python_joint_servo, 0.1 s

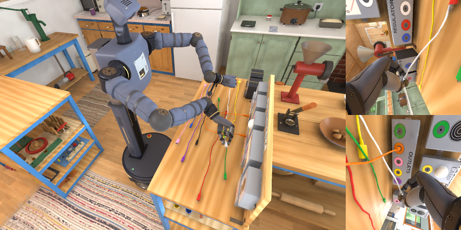R joints 79 28 -104 90 18 -92 46, 639 -242 960, 15 -81 -57, 99 16 3, 1, tips 14 35 124, 16 58 126, 7 45 64, -10 41 57, -21 41 52. L joints 83 32 -109 95 19 -87 47, 636 253 966, 22 79 -57, -97 24 -3, 1, tips 14 -36 124, 16 -59 125, 7 -44 64, -10 -41 58, -21 -40 53. Torso joints 744. Base. Camera 585 -811 1691, -25 67 -70, 96 29 -7
right.servo_j([1.377, 0.496, -1.808, 1.569, 0.312, -1.606, 0.806])
right.gripper.move(0.001)
right.move_thumb(0.014, 0.035, 0.124)
right.move_index(0.016, 0.058, 0.126)
right.move_middle(0.007, 0.045, 0.064)
right.move_ring(-0.010, 0.041, 0.057)
right.move_little(-0.021, 0.041, 0.052)
left.servo_j([1.456, 0.563, -1.905, 1.659, 0.327, -1.523, 0.827])
left.gripper.move(0.001)
left.move_thumb(0.014, -0.036, 0.124)
left.move_index(0.016, -0.059, 0.125)
left.move_middle(0.007, -0.044, 0.064)
left.move_ring(-0.010, -0.041, 0.058)
left.move_little(-0.021, -0.040, 0.053)
torso.move(0.744)
base.move(0.000, 0.000, 0.000)

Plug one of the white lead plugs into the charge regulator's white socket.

right.servo_j([1.424, 0.564, -1.813, 1.739, 0.298, -1.576, 0.748])
right.gripper.move(0.000)
right.move_thumb(0.016, 0.049, 0.119)
right.move_index(0.018, 0.044, 0.121)
right.move_ring(-0.011, 0.041, 0.057)
left.servo_j([1.507, 0.611, -1.916, 1.775, 0.307, -1.453, 0.755])
left.gripper.move(0.000)
left.move_thumb(0.015, -0.043, 0.122)
left.move_index(0.017, -0.052, 0.123)
left.move_middle(0.007, -0.045, 0.064)
left.move_ring(-0.011, -0.041, 0.057)
left.move_little(-0.021, -0.041, 0.052)
